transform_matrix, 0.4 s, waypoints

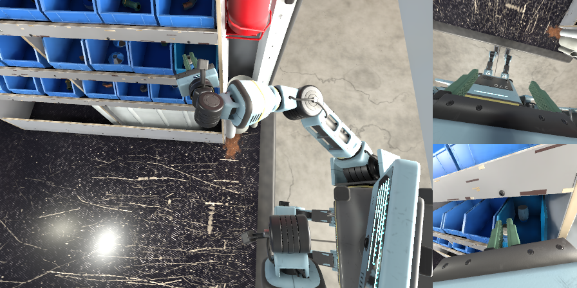R 656 -497 845, 39 -90 -21, -92 -40 1, 10. L 356 -30 752, -16 0 -99, 0 -100 0, 110. Camera 510 -45 1448, 6 -30 -95, -100 -9 -4
right matrix: 0.087 -0.918 0.388 0.656 -0.187 -0.398 -0.898 -0.497 0.979 0.005 -0.206 0.845; gripper: 0.010
left matrix: 0.987 0.000 -0.160 0.356 0.000 -1.000 -0.001 -0.030 -0.160 0.001 -0.987 0.752; gripper: 0.110

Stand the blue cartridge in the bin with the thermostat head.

right matrix: 0.154 -0.922 0.355 0.677 -0.353 -0.387 -0.852 -0.558 0.923 0.006 -0.385 0.800; gripper: 0.000
